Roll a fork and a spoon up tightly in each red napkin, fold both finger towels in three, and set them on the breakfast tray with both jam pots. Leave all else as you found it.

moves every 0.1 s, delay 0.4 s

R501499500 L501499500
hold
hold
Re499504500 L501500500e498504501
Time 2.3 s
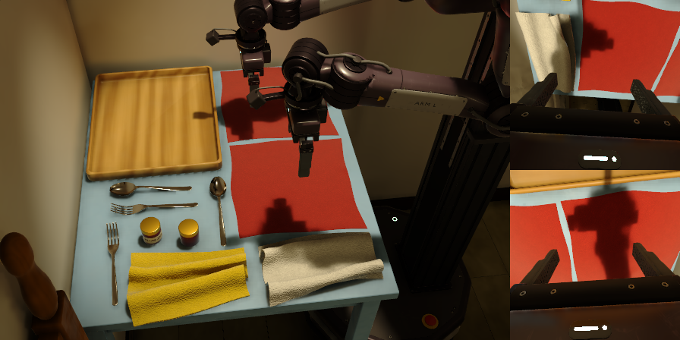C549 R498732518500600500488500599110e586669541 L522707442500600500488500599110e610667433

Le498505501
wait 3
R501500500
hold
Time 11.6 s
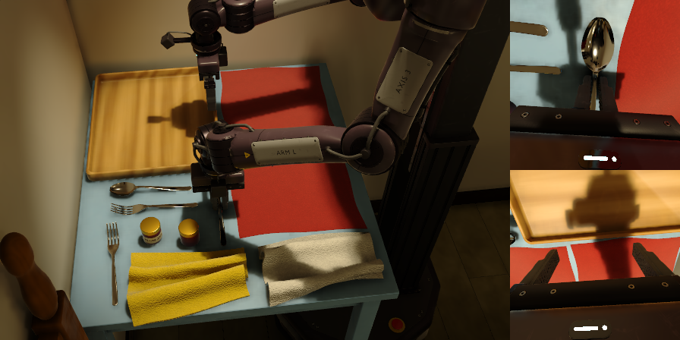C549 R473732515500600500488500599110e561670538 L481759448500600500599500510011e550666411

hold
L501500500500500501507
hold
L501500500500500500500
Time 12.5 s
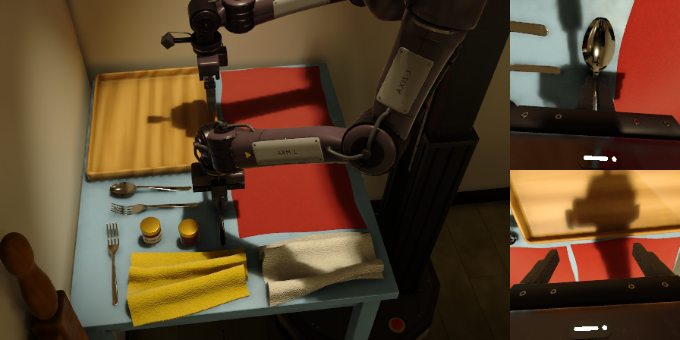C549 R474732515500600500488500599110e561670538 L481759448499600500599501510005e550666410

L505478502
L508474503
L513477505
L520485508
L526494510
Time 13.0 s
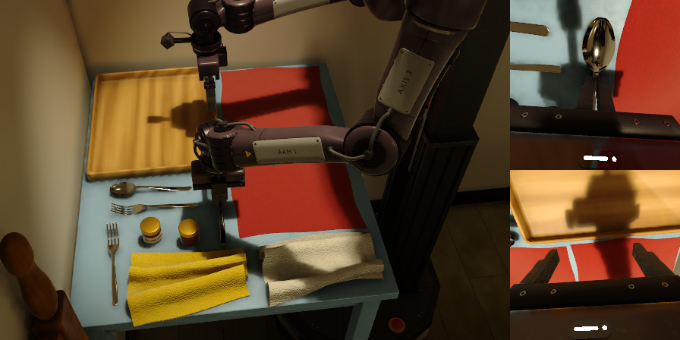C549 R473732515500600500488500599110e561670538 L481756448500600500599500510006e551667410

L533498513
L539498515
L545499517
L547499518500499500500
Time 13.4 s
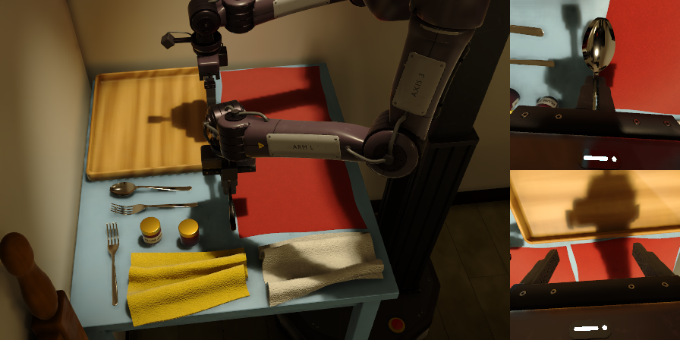C549 R474732515500600500488500599110e561670538 L488748451500600500599500510006e558668411

L547499518
L546499518
L544500517
L541502516
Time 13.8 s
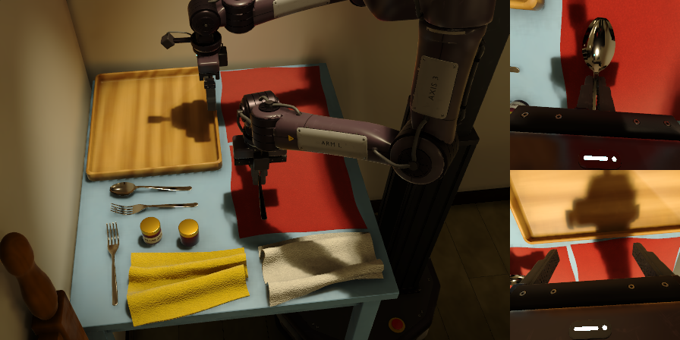C549 R473732515500600500488500599110e561670538 L503748457500600500599500510006e569668407

L538510515
L534519513
L522522508
L509519503
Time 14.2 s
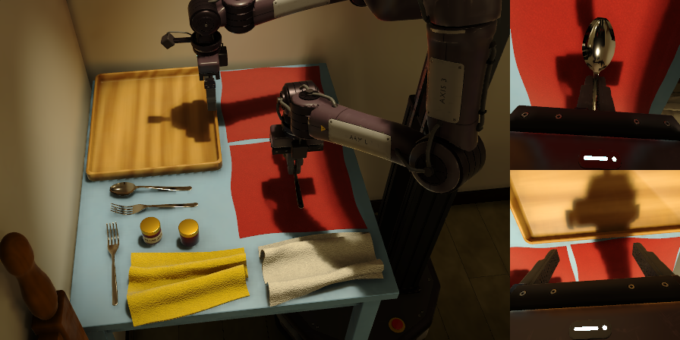C549 R474732515500600500488500599110e561670538 L525748465500600499599501511006e576666400

L503513501
L502508501
hold
hold
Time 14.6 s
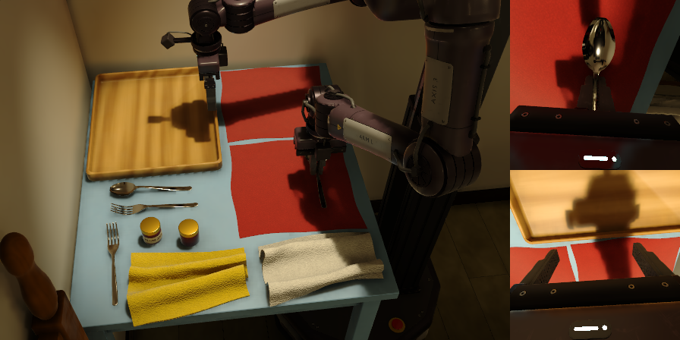C549 R474732515500600500488500599110e561670538 L536755470500600499599501511006e573665397

L500499500
hold
L500500500500500500520
hold
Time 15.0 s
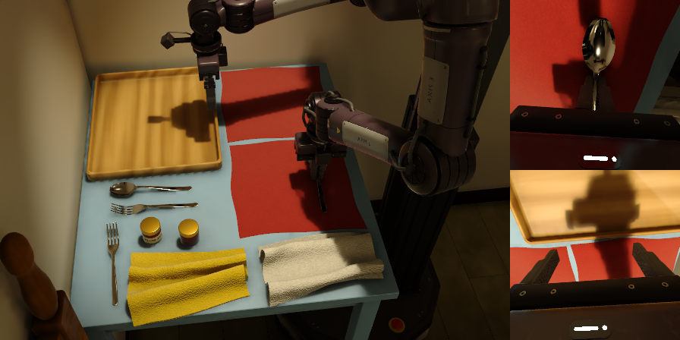C549 R473732515500600500488500599110e561670538 L537759470500600500599500511006e571665397

hold
hold
hold
hold
hold
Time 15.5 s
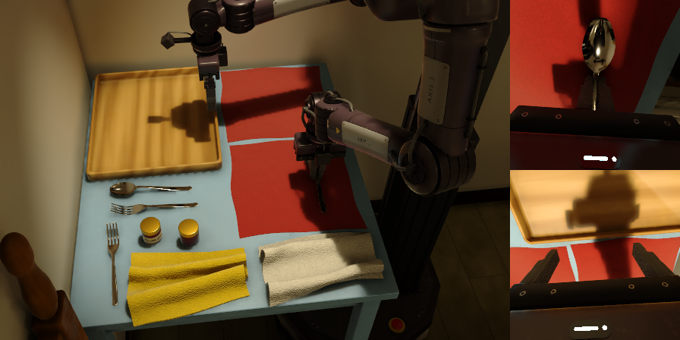C549 R473732515500600500488500599110e561670538 L537759470500600500599500511006e571665397

hold
R501500500500497500500 L501489500
R501501500500493500500 L500477499
R501502500500490500500 L498471498
R501502500500487500500 L493469496
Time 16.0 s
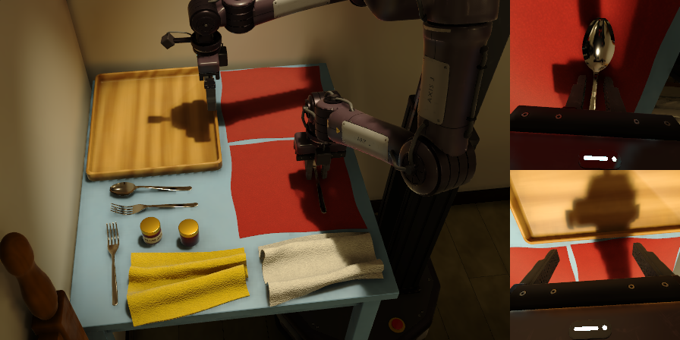C549 R474732515500600500488500599110e561670538 L537759470500600500599500511026e571665397

R500502500500486500500 L486472493
R500502501500486500500 L479478489500500500500
R500503501500485500500 L470482484
R501503501500485500500 L464483480
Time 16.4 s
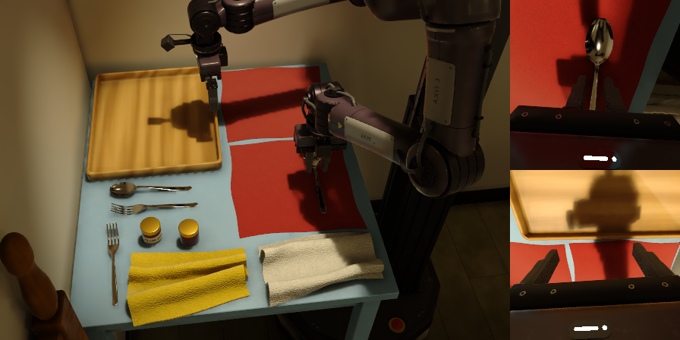C549 R474733515500600500481500598110e561670538 L536752470500600500599500511026e575664396

R501503501500486500500 L460485477
R501503501500486501500 L457486476
R501503500500485501500 L455486475
R501503500500485500500 L455486475
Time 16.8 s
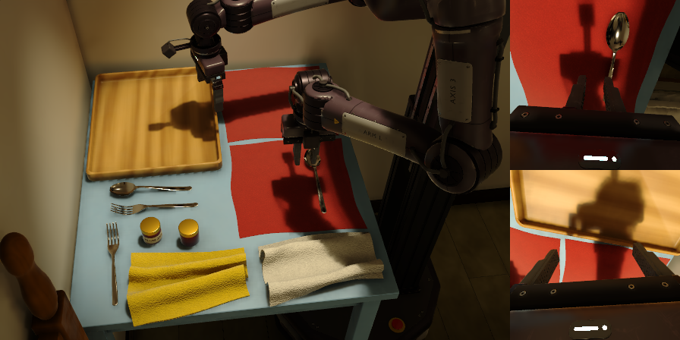C549 R473734515500600500458500591110e560670538 L527740465500600500599500511026e582665400

R500502500500485500500 L458486477
R501502500499486500500 L460485479
R501503500500486500500 L462484480
R501503500500485500500 L463483481
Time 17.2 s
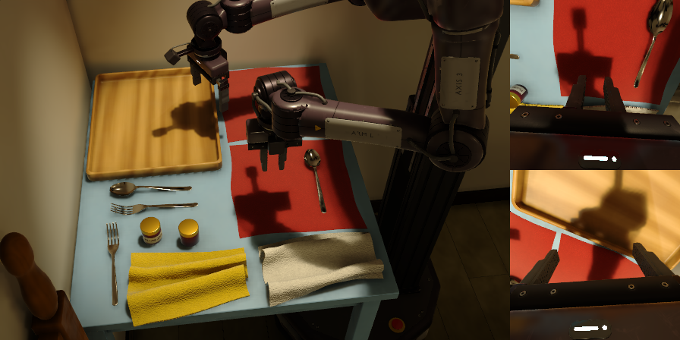C549 R473736515500600500441500581110e560670539 L510734456500600500599500511026e583668416

R501503501500485500500 L463484481
R501503501500486500500 L463484480
R501502500500486500500 L463484480500499500500
R501502500500486500500 L463484481500499500503
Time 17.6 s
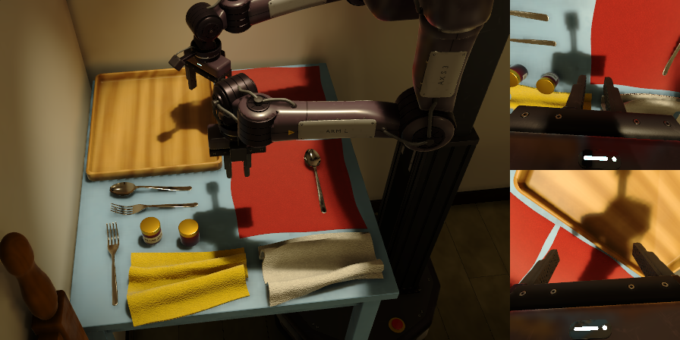C549 R473737515500600500423500564110e559670539 L490728445500600500599500511026e572670428

R500503500500485500500 L463484481499499501500
R500503500500485500500 L463484481499499501500
R501502500500485500500 L463485480
R502502500500486500500 L463485481500499501500
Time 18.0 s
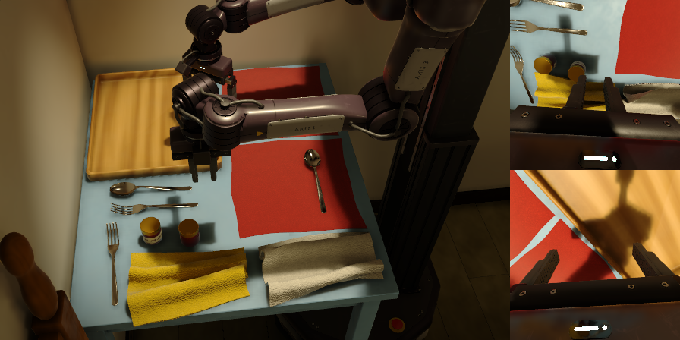C549 R473739516500600500410500545110e559670540 L473721436500600501599500511026e557669433

R501503501500486500500 L463485481
R501503501499485500500 L463485481500499500500
R501502500499486501500 L464485482500499500500
R501502500500487501500 L466486483500499501500
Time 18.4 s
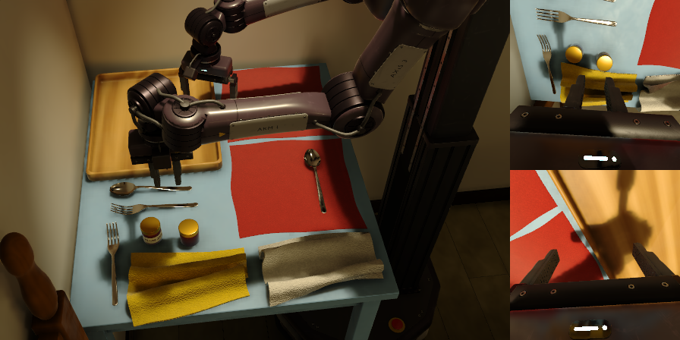C549 R473740516500600500403500523110e557670541 L456715428500600500599500512029e541665430

R501502501500489500500 L472488486500499501500
R501501500500492500500 L480491489
R501500500500496500500 L491494494
L499497499
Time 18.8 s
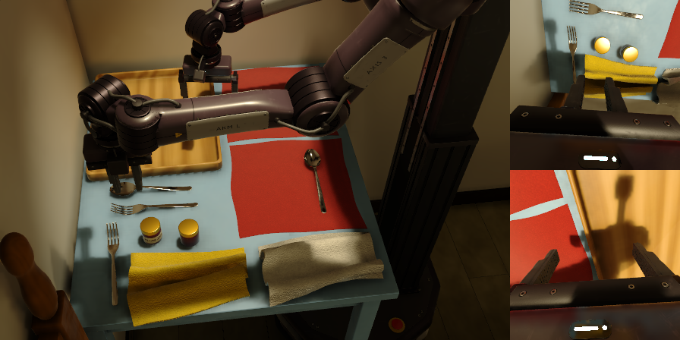C549 R473742516500600500400500503110e556670543 L441709421501600500599499514029e525656422

hold
hold
hold
hold
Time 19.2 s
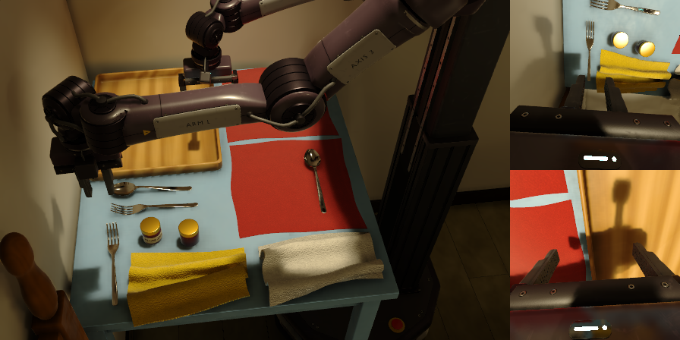C549 R473743516500600500401500488110e555670544 L429705415500600500599499515029e516648418

L501500500
Re498503497 L502502500e497500498
R501499500e500507495 L502505500e497504498
Re501511494 L502509500e498508498
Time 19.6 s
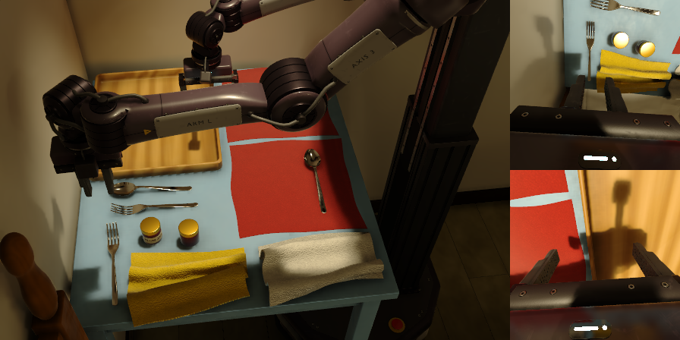C549 R473743516500600500401500488110e555670544 L430705415500600500599500515029e516648418

R501498500e500514493 L501511500e498510498
Re501516491 L501514500e498513499
Re501518489 L501516500e498515499
Re501520488 L502518501e498517498
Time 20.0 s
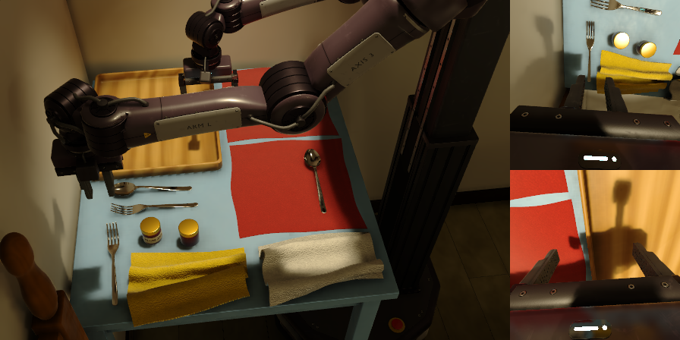C549 R473743516500600500401500489110e555671543 L429707415500600500599500515029e516650417

Re501521487 L502518500e498518498
Re501521486 L502519500e498518498
Re500520486 L502519500e498518499
Re498519487 L501518500e498517499
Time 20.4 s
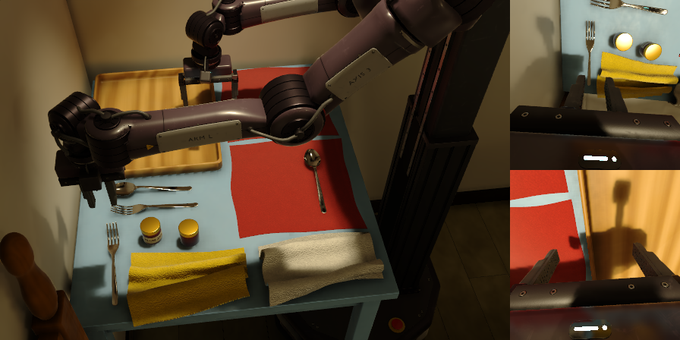C549 R473742516500600500401500489110e557678540 L429713415500600500599500515029e516656417

Re498518488 L501517501e498516499
Re497516490 L501515501e498514498
R501500500e497514492 L502513501e498512498
Re497512493 L502510500e498510498
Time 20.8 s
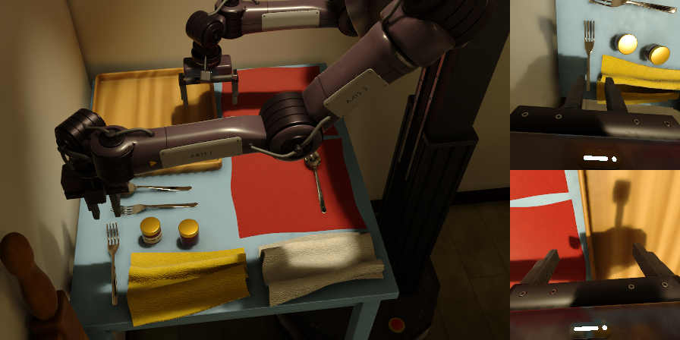C549 R473742516500600500401500488110e559687534 L430722415500600500599500515029e516665417

L501508500e498507498
R501500500 L501505500e498503498
Le498499498
hold
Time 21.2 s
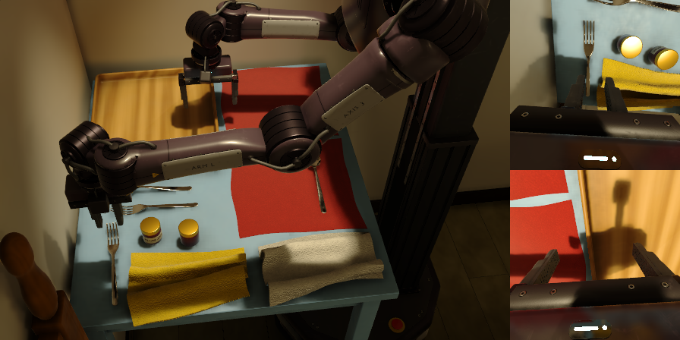C549 R473742516500600500401500489110e559694529 L430730415500600500599500515029e516672417

L502499501
hold
hold
L499510496500499501500
L496522492499497502497
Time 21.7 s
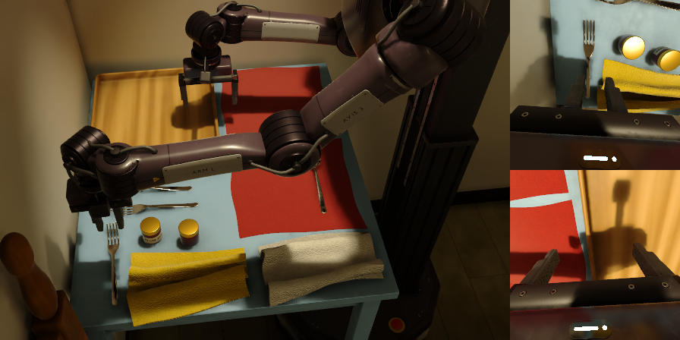C549 R473742516500600500401500489110e559697528 L429732415500600500599500515029e516675417

L494531488499497502500
L494536487500497503500
L496535490
L499531495
L500525499
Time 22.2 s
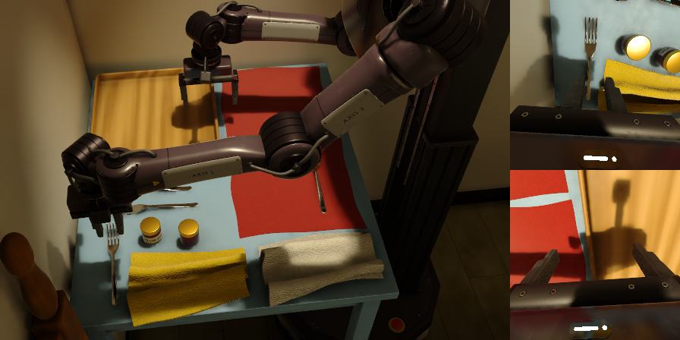C549 R473743516500600500401500489110e559697528 L429737413499600500599501517029e516674415

L501521501499499501500
L502514501
L502508501
hold
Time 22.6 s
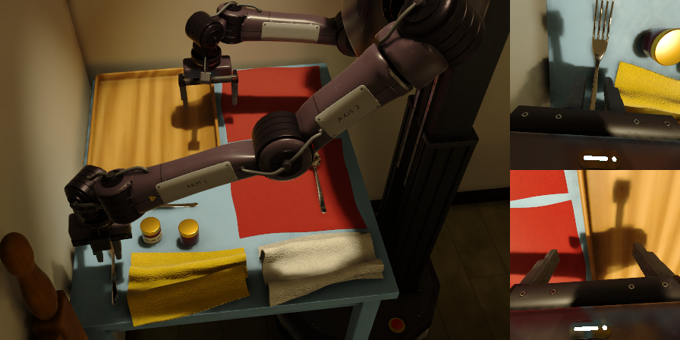C549 R473743516500600500401500489110e559697528 L426752409497600500598503520026e512670412

L503499501
hold
hold
hold
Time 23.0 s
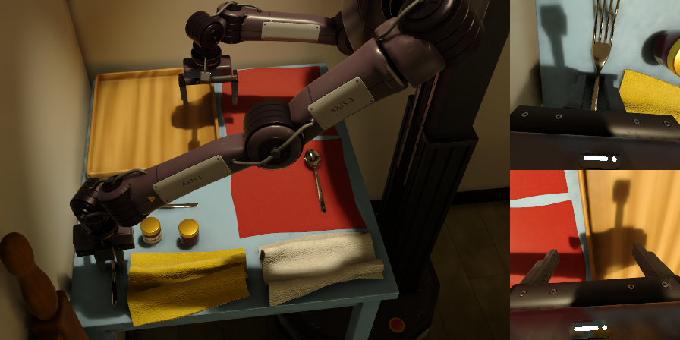C549 R473743516500600500401500489110e559697528 L426760409497600499598504520026e508665414

hold
L503498500500500500497
hold
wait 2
L503498501500500500497
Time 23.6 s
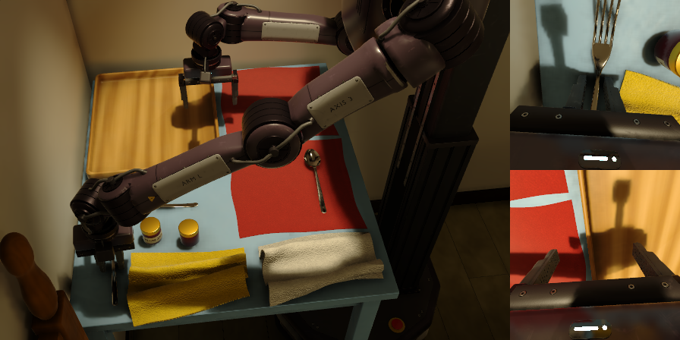C549 R473743516500600500401500489110e559697528 L426760409496600499598504520026e508665414

hold
L502498501500500500497
hold
L503498501500500501497
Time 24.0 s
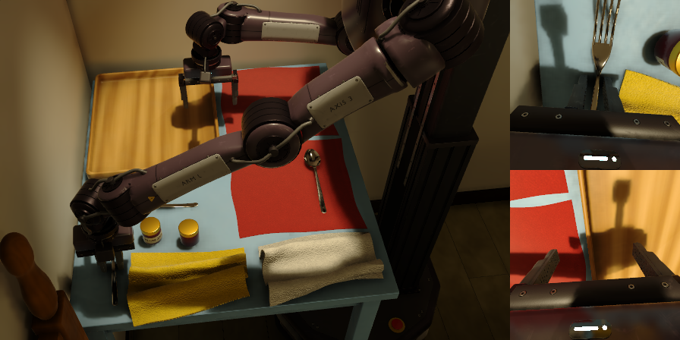C549 R473743516500600500401500489110e559697528 L426760409497600499598503520020e508665414

hold
L504498500500500500497
L503498500
L502498500500500500497
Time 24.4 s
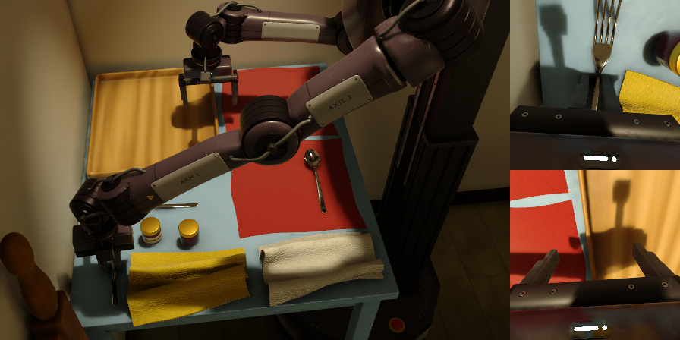C549 R473743516500600500401500489110e559697528 L426760409497600499598503520017e507664414

L502498501
hold
hold
L503498500500500500497
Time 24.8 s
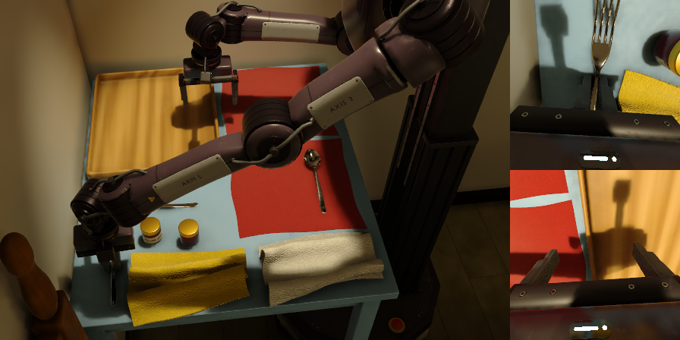C549 R473743516500600500401500489110e559697528 L426760409497600499598504520007e508665414

hold
hold
L503498501
hold
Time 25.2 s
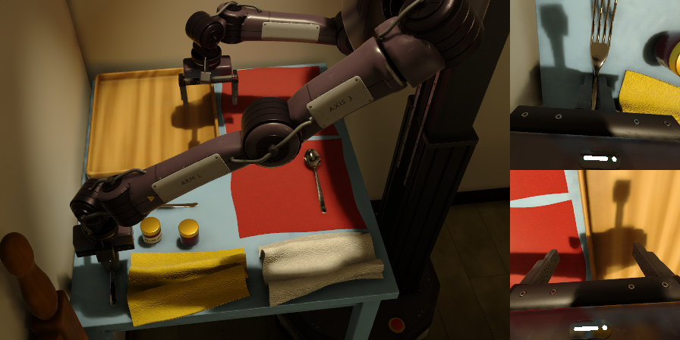C549 R473743516500600500401500489110e559697528 L426760409496600499598504520007e508665414

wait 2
Le504506502
Le507511505
Le506510507
Le504506508
hold
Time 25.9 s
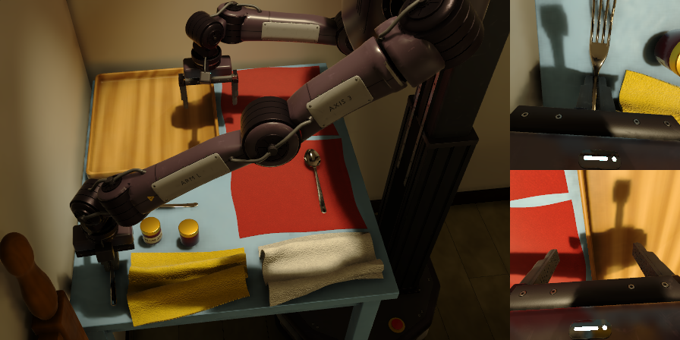C549 R473743516500600500401500489110e559697528 L426760409497600499598504520007e508664414

L503489501e506508506
L503476501
L506467502
L509462503
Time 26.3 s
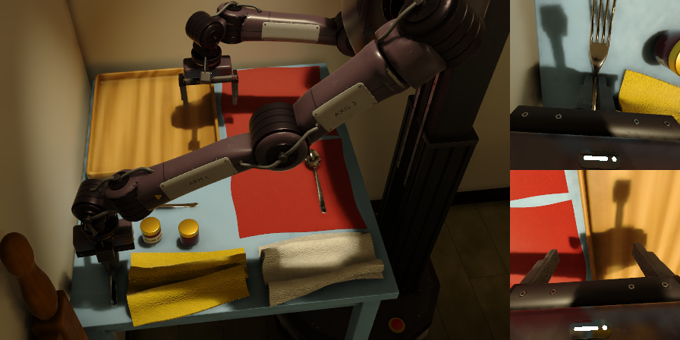C549 R473743516500600500401500489110e559697528 L426760409497600499598503520007e511670416

L515468507
L520477511500501499500
L529485517500502498500
L538488523500503498500
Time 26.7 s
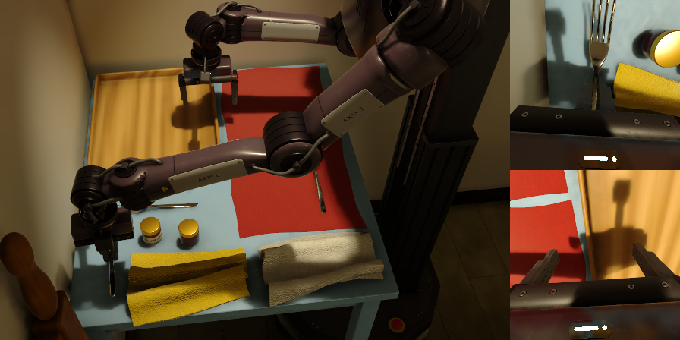C549 R473743516500600500401500489110e559697528 L427751409496600499598504520007e517677418

L545492527500503498500
L547494528500502498500
L546497527
L543499525
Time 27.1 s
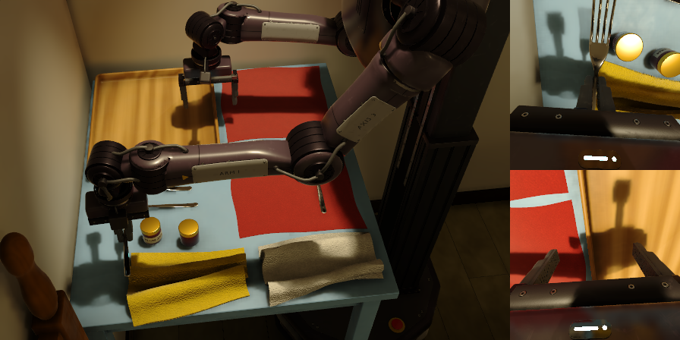C549 R473743516500600500401500489110e559697528 L437740415497600499598503518007e528685421

L541501524
L541502524
L541502523
L541502523
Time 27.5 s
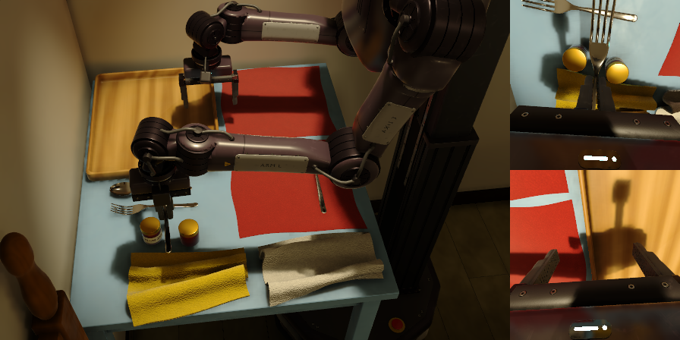C549 R473743516500600500401500489110e559697528 L455738425499600499599501516007e546694426

L541503523
L541503522
L541503522501500499500
L541504521
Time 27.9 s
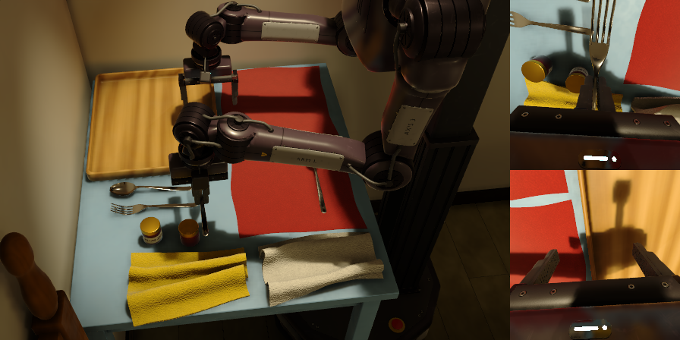C549 R473743516500600500401500489110e559697528 L475738437499600499599501516007e562697427

L541504521
L541505521e525493479
L541505520
L540505518
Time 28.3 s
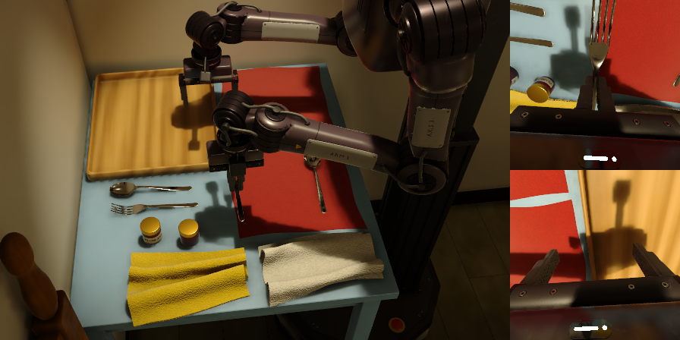C549 R473743516500600500401500489110e559697528 L490739445499600499599501516007e578697425

L540507518500501500500
L541509517500502500500
L540511516500504500500
L538514515501505499500
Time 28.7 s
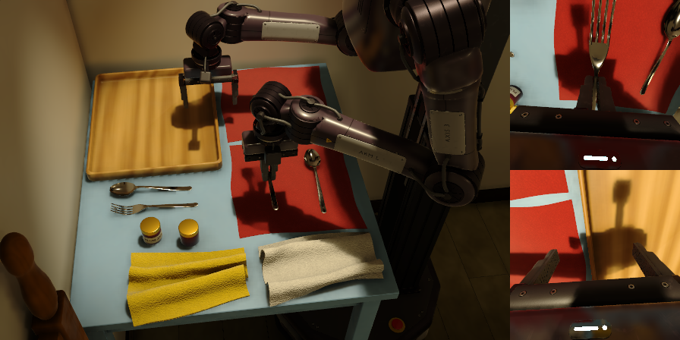C549 R473743516500600500401500489110e559697528 L510742456500600499599500516007e590694416

L532513512501505499500
L525511509500504500500
L514506505
L505502502
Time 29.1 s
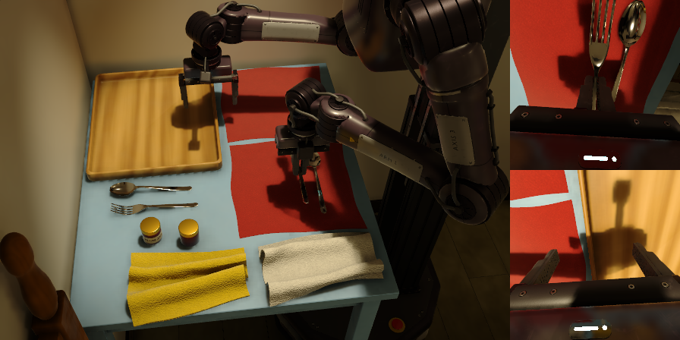C549 R473743516500600500401500489110e559697528 L528746463499600499599501512007e594689403

hold
hold
L501502500
L501506500
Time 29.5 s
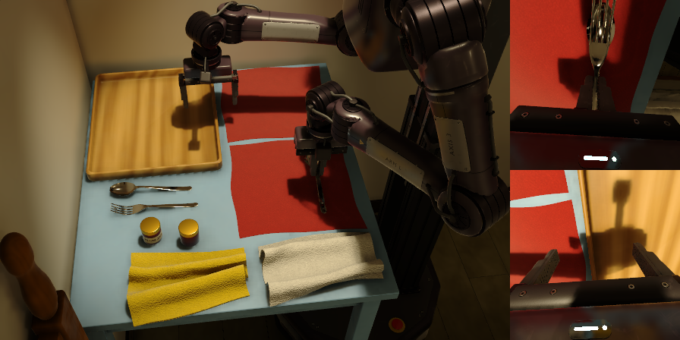C549 R473743516500600500401500489110e559697528 L536750466499600499600501507007e591687395

L501509500
L501510500
L501510500
L501507501
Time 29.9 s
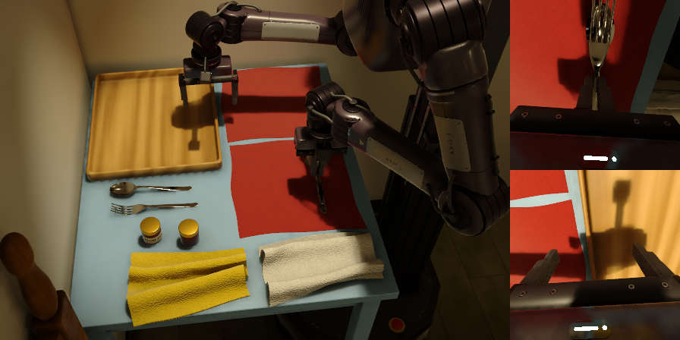C549 R473743516500600500401500489110e559697528 L536751466500600499600500507007e592687395

L501504501
hold
L501500500
hold
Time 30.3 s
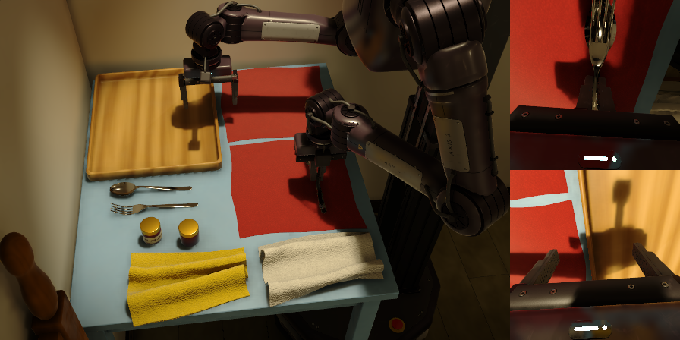C549 R473743516500600500401500489110e559697528 L536756466500600499600500507007e591687395

L501500500500500500517
hold
hold
hold
